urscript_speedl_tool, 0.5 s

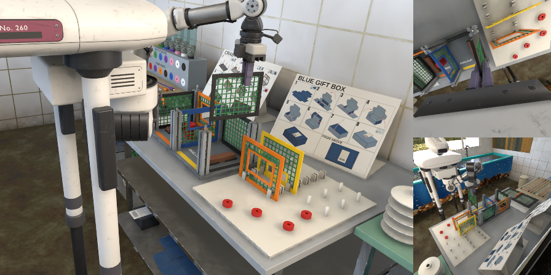R 143 286 1092, 0 100 -1, 42 -1 -91, 4. Base. Camera 1405, 3 41 91, 100 -6 0

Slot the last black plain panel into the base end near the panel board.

speedl(in_tool([-0.006, -0.018, -0.002, 0.00, 0.00, -0.17]), a=5)
rq_move(255)
set_base([0.000, 0.000, 0.000])
